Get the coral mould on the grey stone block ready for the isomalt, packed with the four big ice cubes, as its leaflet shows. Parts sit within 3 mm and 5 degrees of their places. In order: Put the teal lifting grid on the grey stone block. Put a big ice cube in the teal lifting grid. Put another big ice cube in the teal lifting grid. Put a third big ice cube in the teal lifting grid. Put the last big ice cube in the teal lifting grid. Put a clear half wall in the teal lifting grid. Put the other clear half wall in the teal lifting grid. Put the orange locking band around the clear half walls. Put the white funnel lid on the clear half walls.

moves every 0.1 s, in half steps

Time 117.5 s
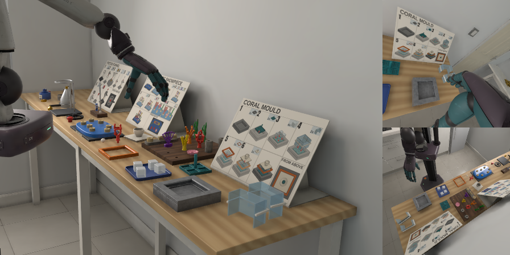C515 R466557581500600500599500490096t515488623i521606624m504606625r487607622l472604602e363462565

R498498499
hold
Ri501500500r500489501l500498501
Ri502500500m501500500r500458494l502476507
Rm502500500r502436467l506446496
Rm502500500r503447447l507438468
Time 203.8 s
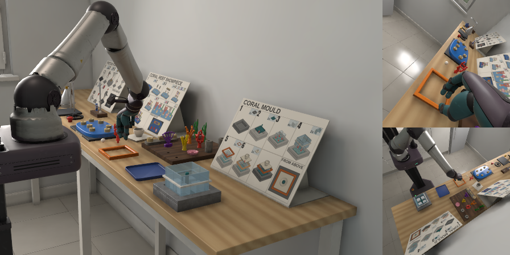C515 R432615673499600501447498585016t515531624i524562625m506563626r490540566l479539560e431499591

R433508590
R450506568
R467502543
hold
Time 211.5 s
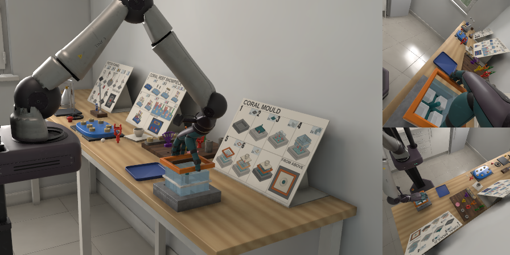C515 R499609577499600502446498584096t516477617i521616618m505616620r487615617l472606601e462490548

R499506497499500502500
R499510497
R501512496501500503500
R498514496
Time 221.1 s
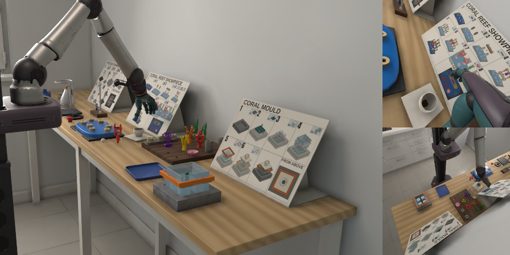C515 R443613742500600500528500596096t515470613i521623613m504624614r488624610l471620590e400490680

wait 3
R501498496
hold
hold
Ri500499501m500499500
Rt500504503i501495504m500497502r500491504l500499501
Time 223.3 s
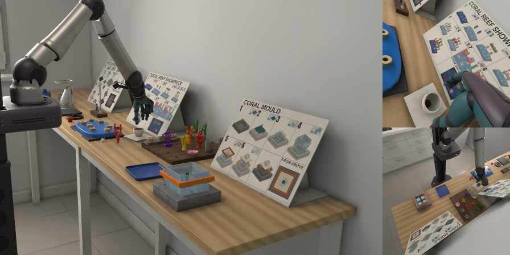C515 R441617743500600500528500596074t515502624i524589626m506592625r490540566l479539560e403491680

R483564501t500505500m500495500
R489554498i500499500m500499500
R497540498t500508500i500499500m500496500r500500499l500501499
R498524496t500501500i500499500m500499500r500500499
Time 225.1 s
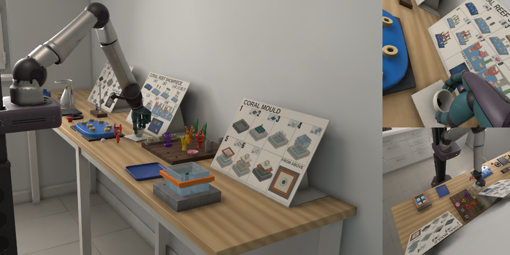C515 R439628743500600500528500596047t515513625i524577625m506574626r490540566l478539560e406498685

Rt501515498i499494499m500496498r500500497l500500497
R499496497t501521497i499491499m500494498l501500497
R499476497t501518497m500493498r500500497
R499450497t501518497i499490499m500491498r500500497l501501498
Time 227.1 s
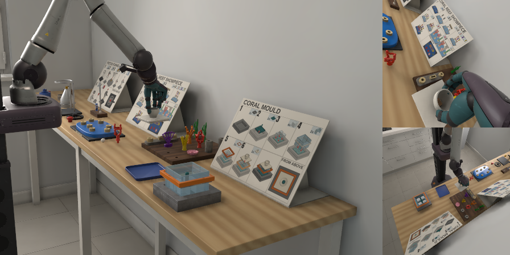C515 R463589676500600500537499593043t515517624i524575626m506574625r490542556l478542551e395473651

R554502334
R554502334500506500500
R552502333
R552502333499506502500
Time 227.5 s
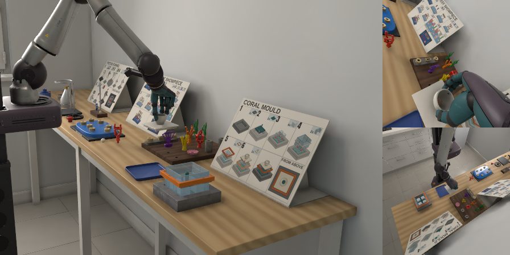C515 R471589654500600501539499592043t515517624i524575626m506574625r490542556l478542551e404477644

R552502333
R552502333500506500500
R551502335e561550430
R553502336500506500500e558556423
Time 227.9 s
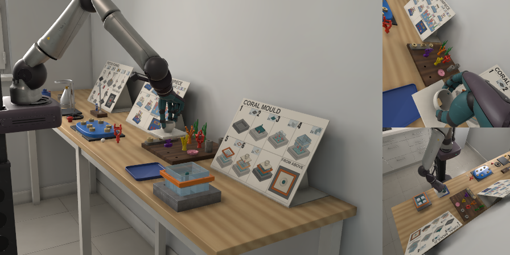C515 R482590625500600501542499591043t515517624i524575626m506574625r490542556l478542551e414483635

R553502336e557562418
R553504336498504499500e555570414
R551506335498504499500e552576410
R550510337498506499500e547586404
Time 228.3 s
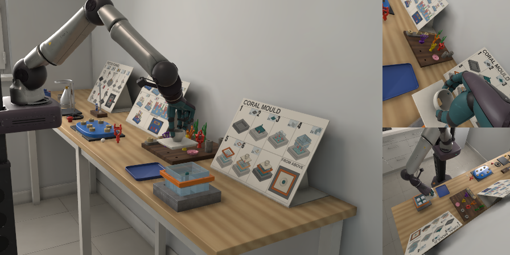C515 R491591599500600500544500590043t515517624i524575626m506574625r490542556l478542551e423494622

R546516351
R539526372500504500500
R528534406500504500500
R516540439
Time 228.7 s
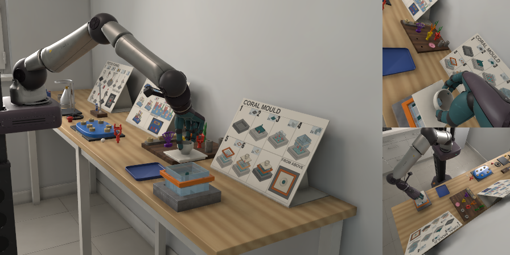C515 R498595579499600501546500589043t515517624i524575626m506574625r490542556l478542551e429508608

R508532467t500517497r500501499
hold
hold
hold
hold
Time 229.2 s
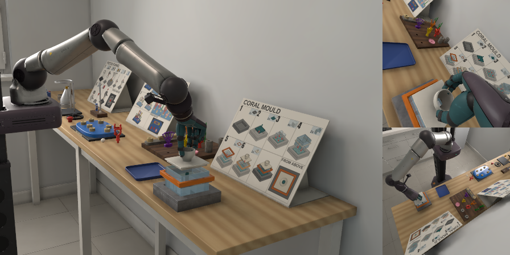C515 R499598576499600500546500589043t515517624i524575626m506574625r490543556l478542551e430513605

hold
hold
R495498504
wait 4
R499500502
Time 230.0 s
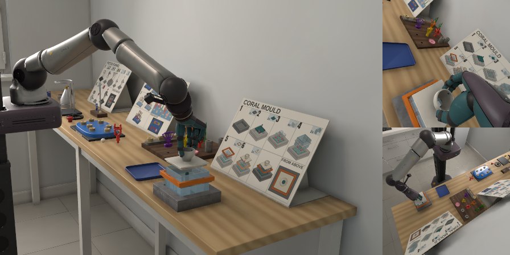C515 R499598577499600500546500589043t515517624i524575626m506574625r490543556l478542551e430513605

R498504503
R499508504
R499510504502502501500
R499512504
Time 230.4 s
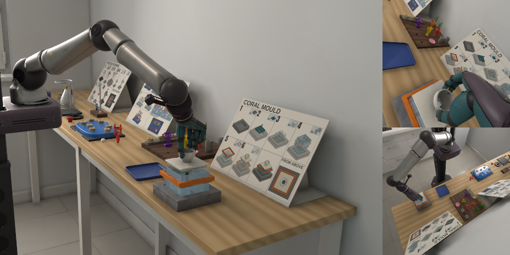C515 R499600577499600501547500588043t515517624i524575626m506574625r490543556l478542551e431513605

R499512504
R498512503
R498512503
R497514501
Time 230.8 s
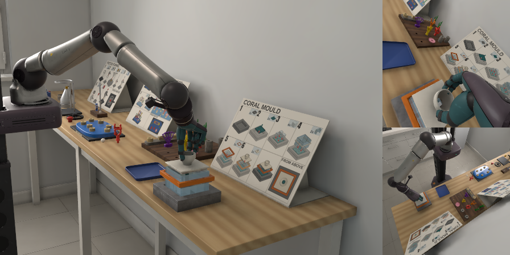C515 R499602578499600501547500588043t515517624i524575626m506574625r490543556l478542551e431515605

R497514501
R497514501
R497512501
R497512501
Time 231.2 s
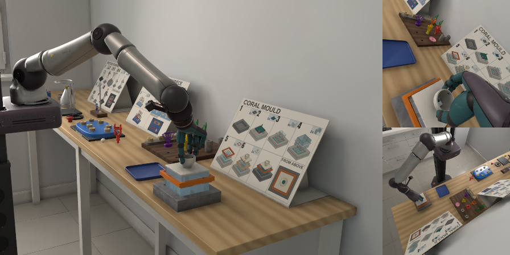C515 R499605578499600501547500588043t514517624i524575626m506575625r490543556l478542551e432516605

R497506501
hold
R497498501
Rt502517497i499491498
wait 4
Rt502512499i499494499m500494499
Rt500503500i500499500m500499500
Rt500498500i500502500m500502500
Rt500497500i500504500m500504500
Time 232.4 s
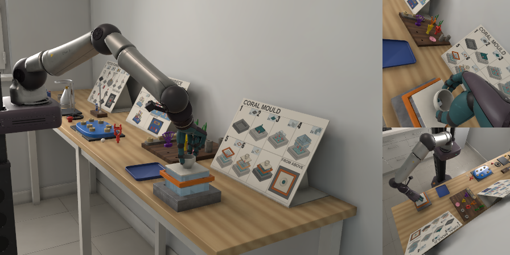C515 R499605578499600501547500588046t514515625i524576625m506576626r490543556l478542551e432516605

Rt500494500i500507500m500507500r500500501l500500501
Rt500493500i500507500m500508500r500498504l500499504
Rt501496500m500505500r500499504l500499503
Rt501499500i499502500r500498506l501498505
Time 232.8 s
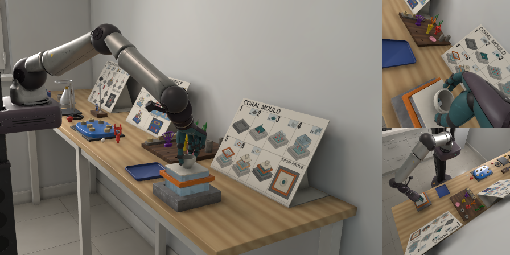C515 R499605578499600501547500588059t515509625i524583625m506583626r490541559l478541554e432516605

R497492501l500500503
R497474501r500500504l500500503
R496450499r500500502l500500502
R492420497r500500502
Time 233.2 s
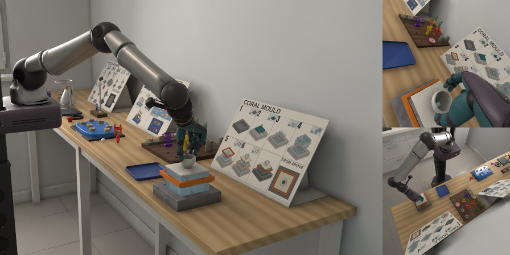C515 R499601577499600501547500588059t515510625i523584625m506583626r490541564l478540558e431515605

R479400491r500500502
R458394477r500500502l501500501
R435400464
R422418455
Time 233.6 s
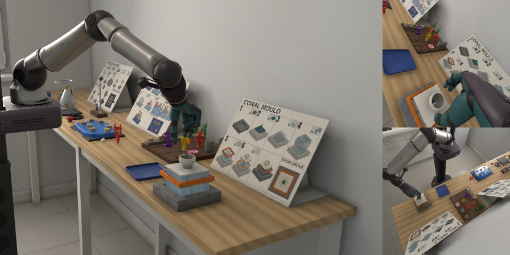C515 R493585574499600501547500588059t515510625i523584625m506583626r490541566l479540559e427506607

R422436455l500499501
R433456463
R449468471
R469482485
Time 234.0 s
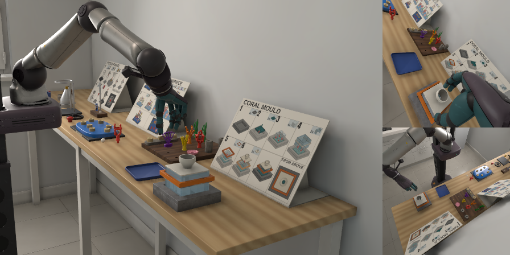C515 R484578567499600501547500588059t515510625i523584625m506583626r490541566l478539560e422499605

hold
hold
hold
hold
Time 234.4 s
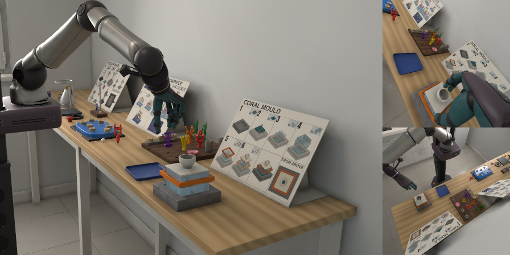C515 R482577567499600501547500588059t515510625i523584625m506583626r490541566l478539560e421499605

hold
hold
hold
hold
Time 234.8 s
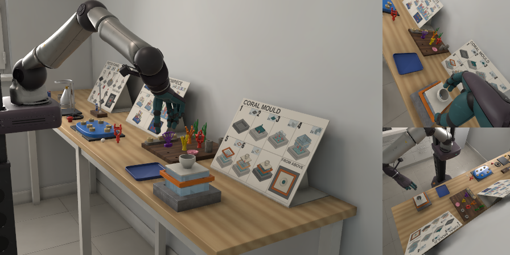C515 R482577567499600501547500588059t515510625i523584625m506583626r490541566l478539560e421499605

done
